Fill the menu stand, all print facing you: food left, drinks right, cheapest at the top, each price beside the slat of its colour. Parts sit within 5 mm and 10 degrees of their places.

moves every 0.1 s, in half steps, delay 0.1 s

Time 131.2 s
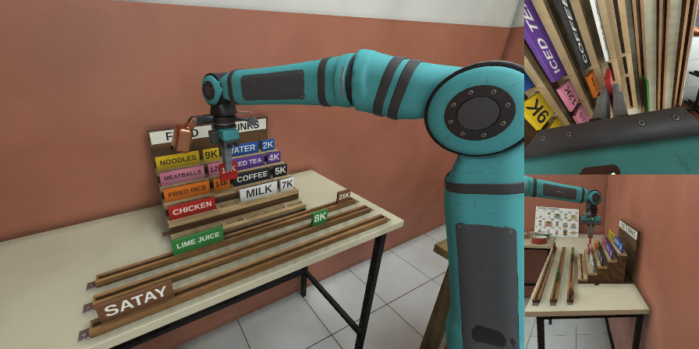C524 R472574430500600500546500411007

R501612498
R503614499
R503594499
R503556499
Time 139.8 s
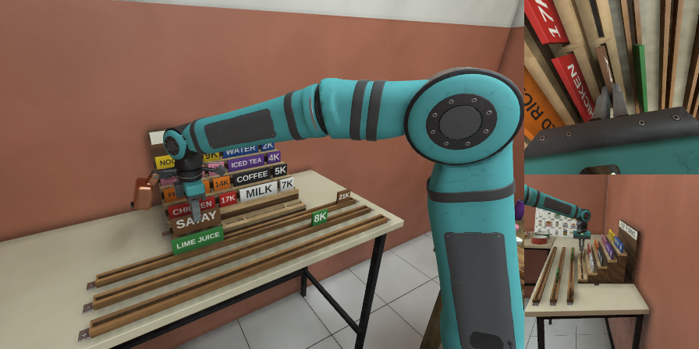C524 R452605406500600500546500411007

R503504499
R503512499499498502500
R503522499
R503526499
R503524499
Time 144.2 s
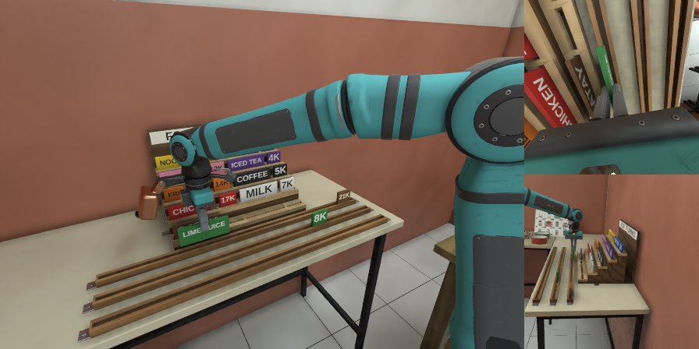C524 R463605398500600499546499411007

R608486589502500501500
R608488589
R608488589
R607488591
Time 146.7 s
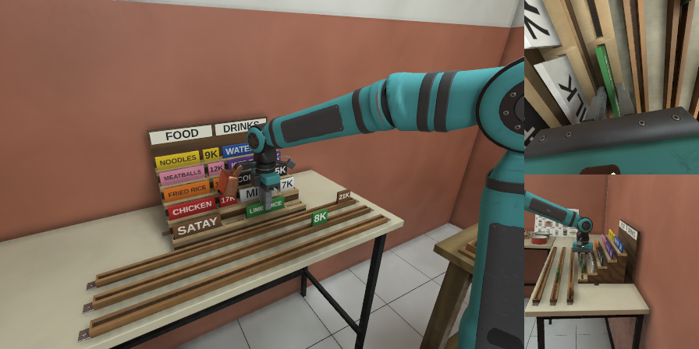C524 R502611432500600500546501411021

R503448499
R508422496
R517410494500500500511
R544412484
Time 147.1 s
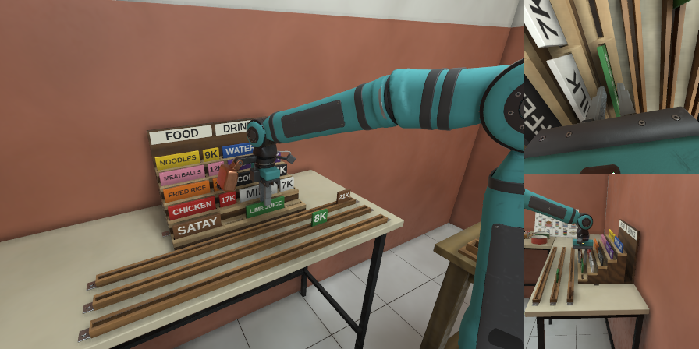C524 R502603432499600500546501411021

R571426475
R598454466
R613482459
R620506459
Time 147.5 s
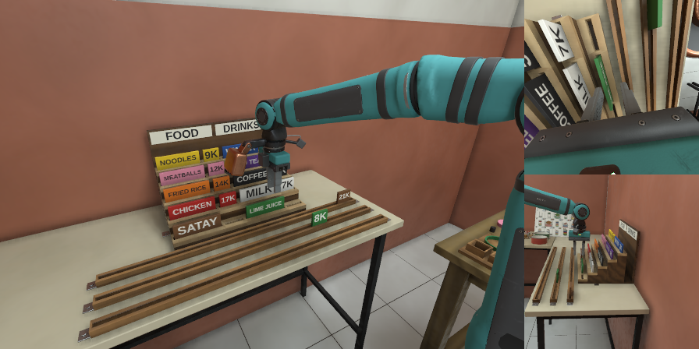C524 R511593429499600500546501411032

R622516458
R624514458
R620510459
R598516466
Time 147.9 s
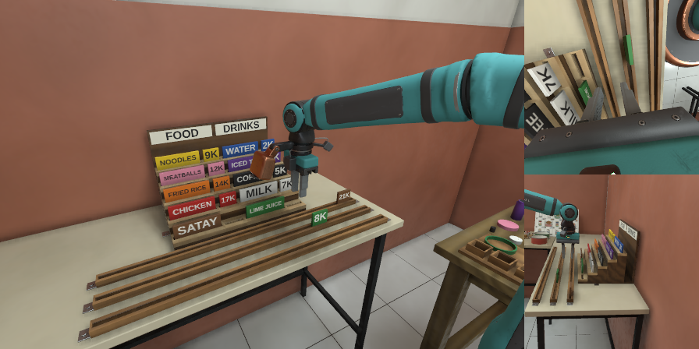C524 R532595422499600500546501411032

R567526475
R536540488499500497500
R515546495
R505536498
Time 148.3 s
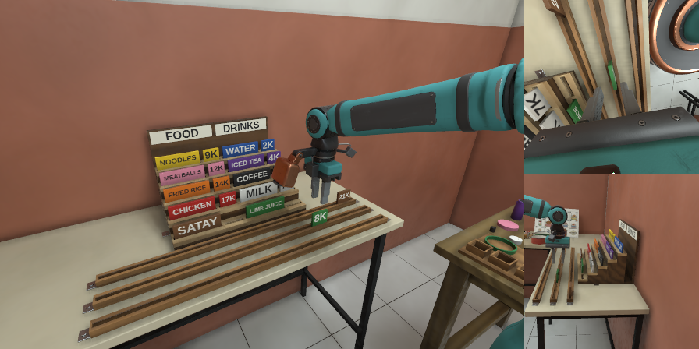C524 R543599418500600500546500411032

hold
hold
hold
hold
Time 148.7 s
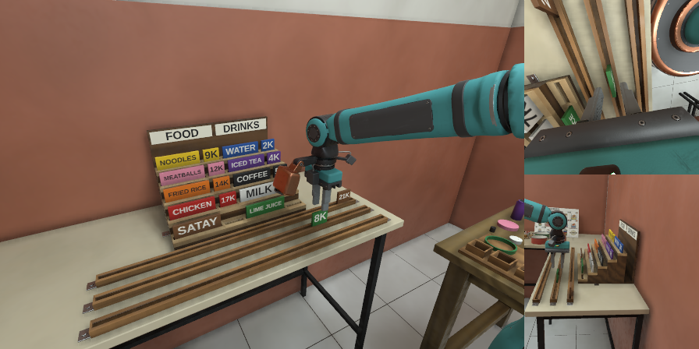C524 R543603418500600500546500411032

R500526500
R502550501502500501500
R502558501
R503544499
R501522498
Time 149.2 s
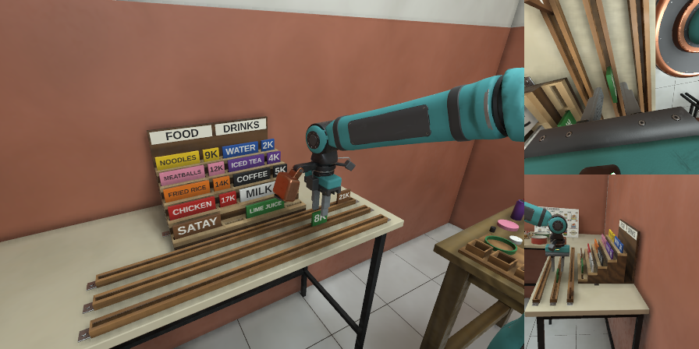C524 R543610418500600500546500411032

hold
R501502498
R501500498500500500468
hold
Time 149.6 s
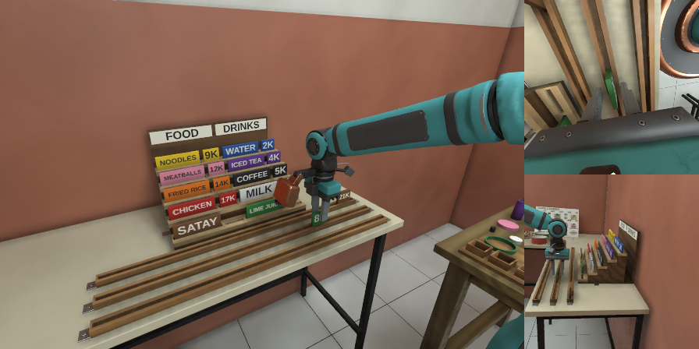C524 R543612418500600501546501411032

R501498498
hold
R501494498
R501478498
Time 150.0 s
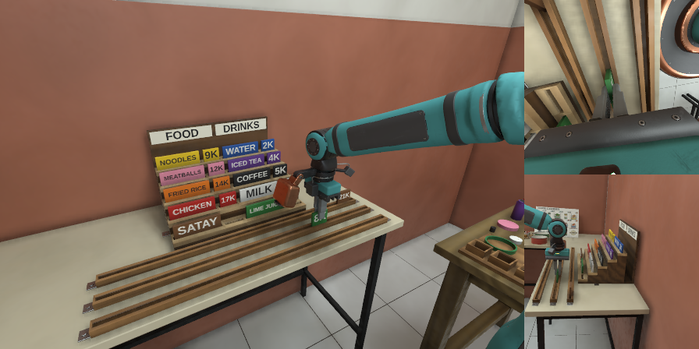C524 R543612418500600501546500411007

R499460502
R488454521
R473456543
R457468570
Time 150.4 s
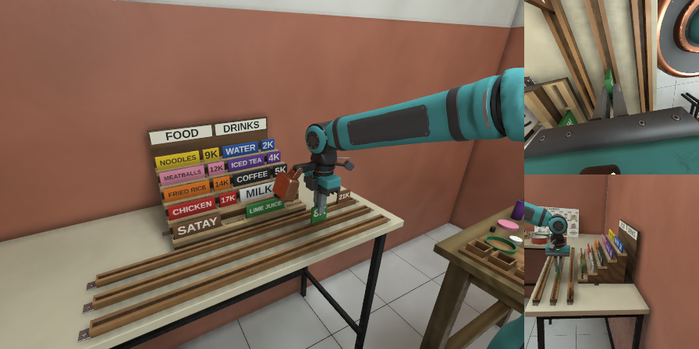C524 R542606421500600501546501411007

R445476586
R440478595
R439478597
R447480587
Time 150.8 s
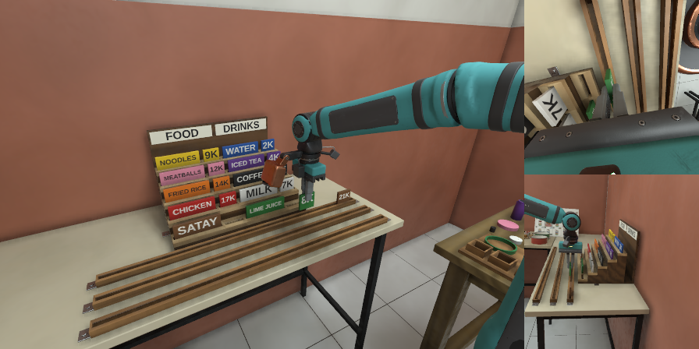C524 R532603435500600500546500411007

R457486571
R473504545
R485522522
R496526505
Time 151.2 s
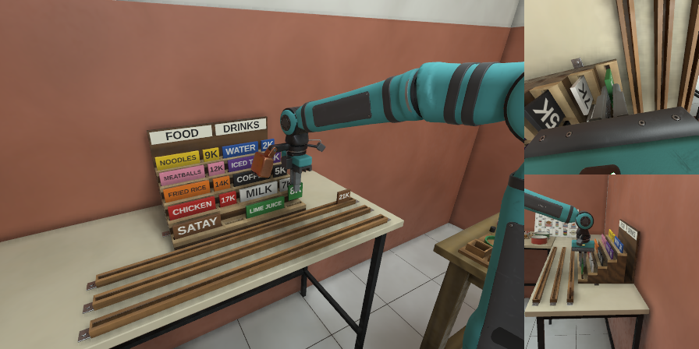C524 R526602445500600500546500411007

R500518500
hold
hold
hold
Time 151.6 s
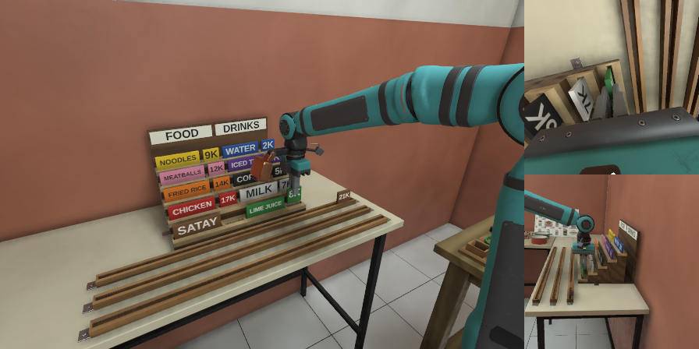C524 R526605445500600501546500411007

hold
R503504499
R505512498499500502500
R505522498
R503526499
R501524498
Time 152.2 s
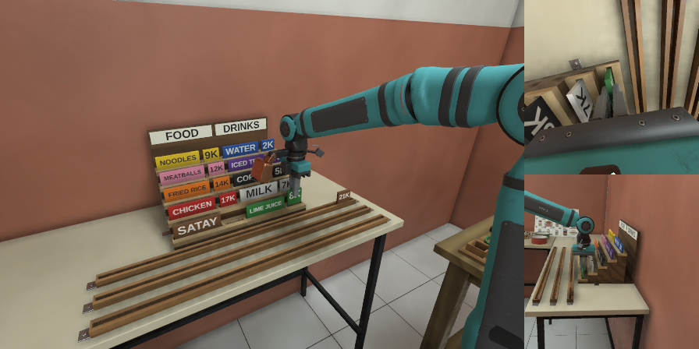C524 R527608445500600500546500411007

R501518498500500500514
hold
R503502499
hold
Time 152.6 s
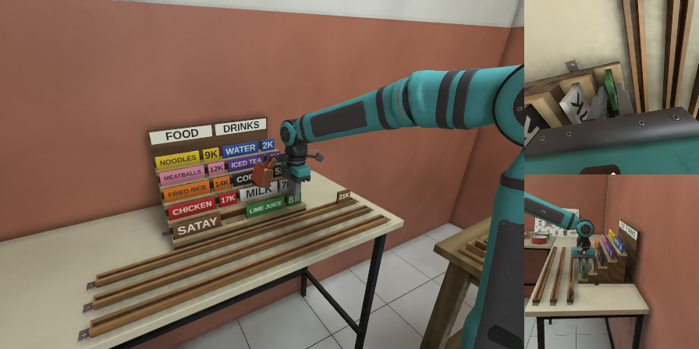C524 R526611445500600500546500411021

R503494499
R503472499
R503448499
R508422501
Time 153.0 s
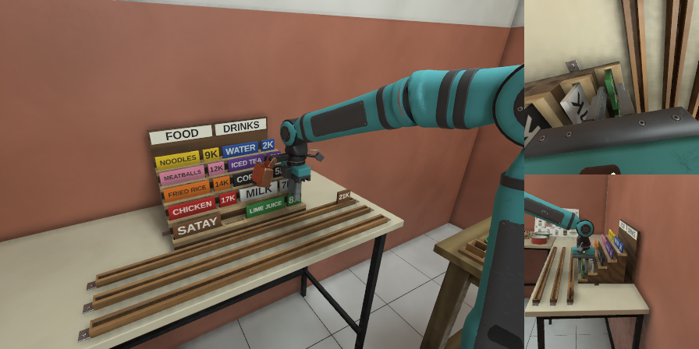C524 R526608445500600500546500411021

R519410501500500500511
R547412506
R576426509
R604454513
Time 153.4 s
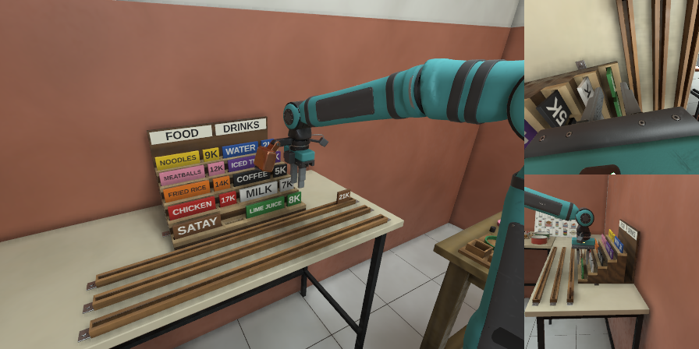C524 R532595446499600500546500411032

R620482514
R628506517
R630518518
R632516519
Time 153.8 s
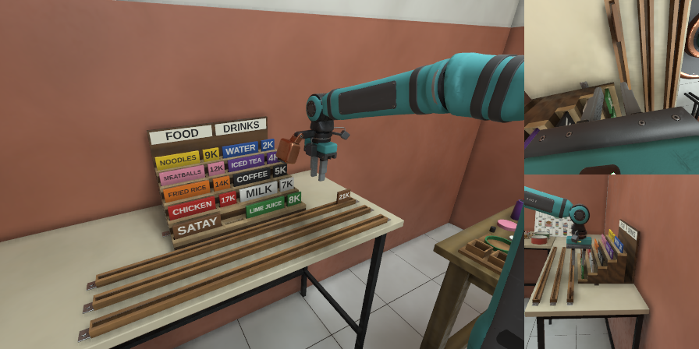C524 R551593449499600500546500411032

R628512517
R604516513
R574524508
R539540504
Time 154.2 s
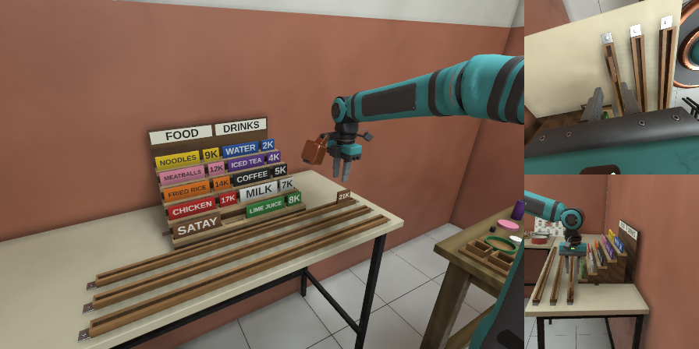C524 R568596451499600500546500411032

R517548500
R504538500
hold
R501506498
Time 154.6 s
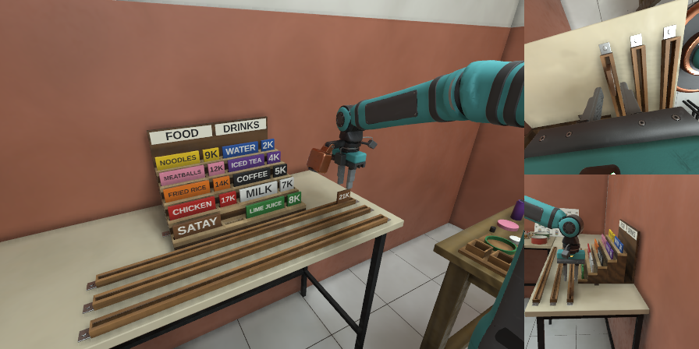C524 R571603452500600500546500411032

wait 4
R498498499
hold
hold
R501524498
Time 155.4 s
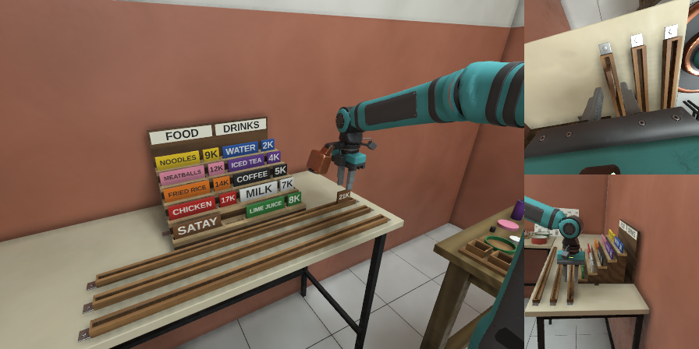C524 R571603452500600500546500411032

R501548498501500498500
R501556498
R501544498
R501524498
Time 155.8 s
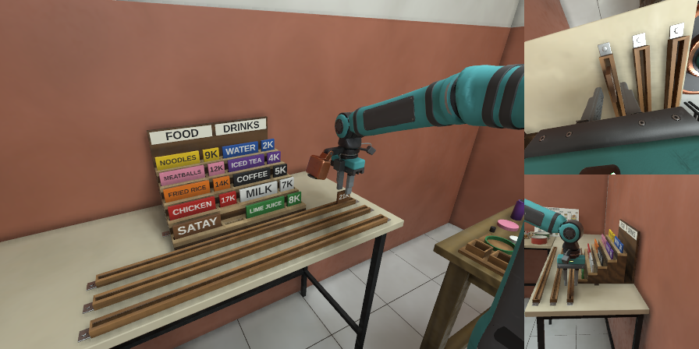C524 R571610452500600500546500411032

hold
hold
R501498498500500500468
hold
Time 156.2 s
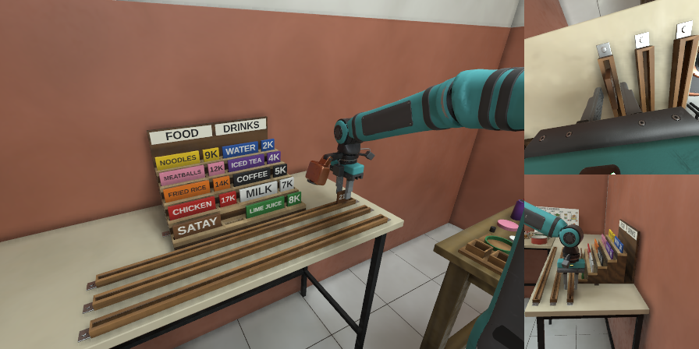C524 R571612452500600500546500411032

hold
hold
R501494498
R501478498
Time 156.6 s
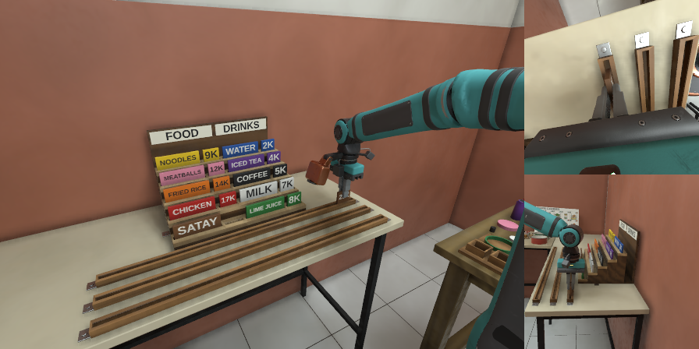C524 R571612452501600500546500411007

R495460496
R468452488
R434454478
R398462465
